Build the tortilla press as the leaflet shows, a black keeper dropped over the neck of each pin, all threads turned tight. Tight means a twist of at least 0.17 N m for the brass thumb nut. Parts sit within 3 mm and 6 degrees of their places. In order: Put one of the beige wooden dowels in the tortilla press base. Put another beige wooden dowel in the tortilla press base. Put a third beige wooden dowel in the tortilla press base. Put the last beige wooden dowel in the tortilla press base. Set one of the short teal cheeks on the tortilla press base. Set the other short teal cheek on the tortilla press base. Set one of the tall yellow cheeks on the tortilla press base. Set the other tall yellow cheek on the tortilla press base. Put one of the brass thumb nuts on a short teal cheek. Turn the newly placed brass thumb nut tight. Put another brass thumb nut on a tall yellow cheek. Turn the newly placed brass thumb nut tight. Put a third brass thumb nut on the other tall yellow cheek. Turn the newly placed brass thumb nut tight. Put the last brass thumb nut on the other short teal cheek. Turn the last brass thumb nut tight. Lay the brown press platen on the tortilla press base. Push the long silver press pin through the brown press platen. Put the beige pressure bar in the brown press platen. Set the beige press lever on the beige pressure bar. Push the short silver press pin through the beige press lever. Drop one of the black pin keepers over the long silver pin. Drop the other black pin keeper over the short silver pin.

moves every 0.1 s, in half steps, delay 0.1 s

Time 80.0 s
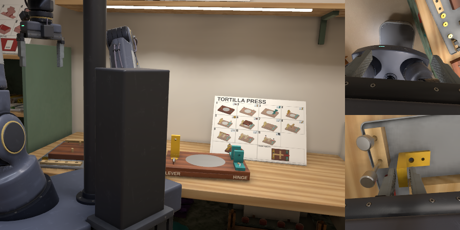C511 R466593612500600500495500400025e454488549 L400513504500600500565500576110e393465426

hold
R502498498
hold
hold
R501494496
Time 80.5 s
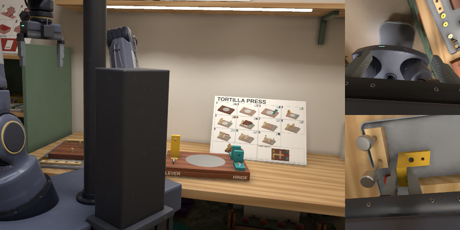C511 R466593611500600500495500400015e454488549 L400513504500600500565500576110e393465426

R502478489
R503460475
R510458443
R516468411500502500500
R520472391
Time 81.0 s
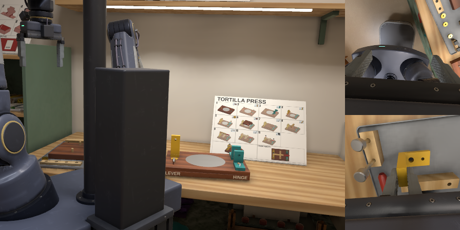C511 R468586603500600500495500400015e456482542 L400513504500600500565500576110e393465426

R521474389
R532474393
R542472401
R546476419498502500500
R548484437
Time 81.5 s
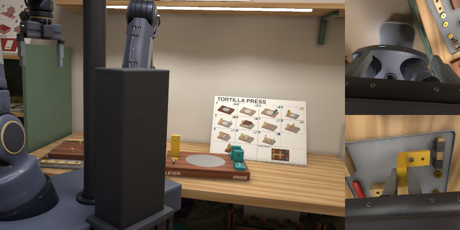C511 R476579576500600501494501400015e476469519 L400513503500600500565500576110e393465426

R549486451e658532444
R564482454e629538432
R585474449500502498500e602538415
R597474445e584540406
R597474449500502498500e560536409
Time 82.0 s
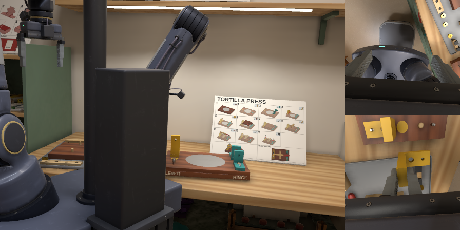C511 R494575563499600500493500400015e514476500 L400513504500600500565500576110e393466426

R579490459
R549514473
R522522487
hold
R500500498
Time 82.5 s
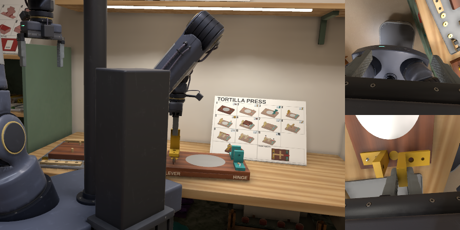C511 R508576555500600500492500400015e523482487 L400513503500600500565500576110e393465426

hold
hold
R500504498
R500514498
R500518498
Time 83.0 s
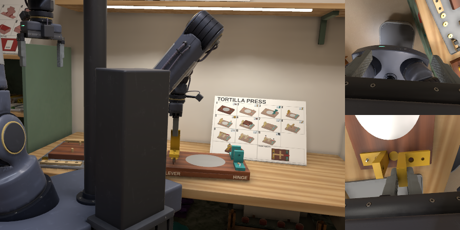C511 R508577555500600500492500400015e522482487 L400513503500600500565500576110e393465426

R500516500
R500516498
R500518498e506504509
R500520498e506504509
R500522498e503502514
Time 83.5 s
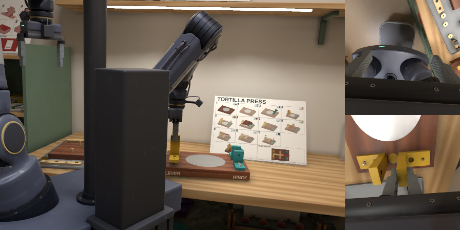C511 R508582556500600500492500400016e522481490 L400513503500600500565500576110e393466426

R499524496e502500510
R499518496504500501500e500500502
Re498498498
hold
hold
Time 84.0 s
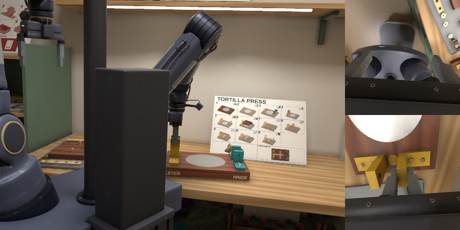C511 R508585555500600500492500400015e522481492 L400513503500600500565500576110e393465426

hold
R500500498500500500510
hold
hold
hold
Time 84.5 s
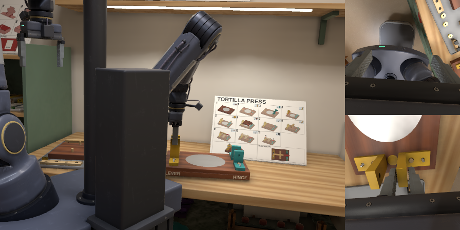C511 R508585555500600500492500400025e522481492 L400513503500600500565500576110e393465426

hold
R498480498
R498454498500500500519e502502471
R481456496500492500500e503504475
R452482494500480500500e502500500
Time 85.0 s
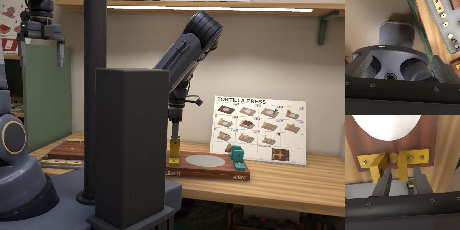C511 R508579556500600500493500400044e522481490 L400513503500600500565500576110e393465426

R427508495500470500500
R415520496500464500500
R413526494500462500500
R412528492500462500500e471486557
R412528492500464502500e460482562
